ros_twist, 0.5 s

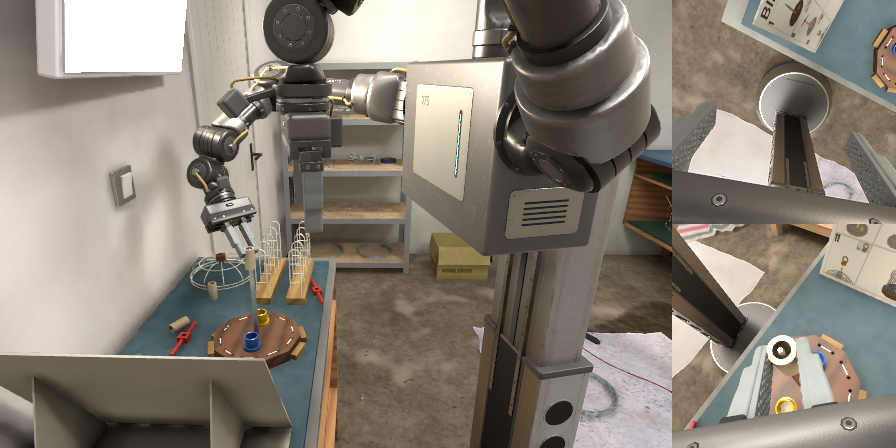R 474 -204 1080, -38 62 -68, 85 52 0, 21. L 380 160 1285, 0 0 -100, 0 -100 0, 110. Base. Camera 441 682 1451, -17 -92 -34, -98 19 -1

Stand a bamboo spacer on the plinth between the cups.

right_twist: {linear: {x: -0.001, y: -0.001, z: -0.156}, angular: {x: 0.00, y: 0.00, z: 0.00}}
right_gripper: {position: 0.000}
left_twist: {linear: {x: 0.000, y: 0.000, z: 0.000}, angular: {x: 0.00, y: 0.00, z: 0.00}}
left_gripper: {position: 0.110}
cmd_vel: {linear: {x: 0.000, y: 0.000}, angular: {z: 0.000}}
